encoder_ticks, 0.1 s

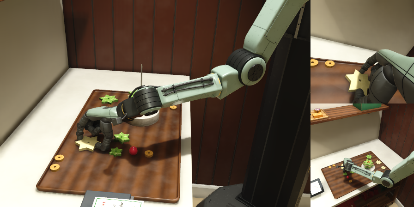R joints 22 20 66 -46 -54 82, 654 -350 17, 28 -20 -94, 12 -96 24, 32, tips 22 22 129, 28 93 151, 8 52 90, -14 48 79. Torso joints 735. Base. Camera 1125 385 624, -64 -61 -47, -70 71 4
2295,2276,2796,1529,1439,2977,32,22,22,129,28,93,151,8,52,90,-14,48,79,735,0,0,2048

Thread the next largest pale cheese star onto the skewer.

2309,2245,2901,1590,1418,2873,28,22,22,129,28,88,150,8,52,90,-14,48,79,735,0,0,2048
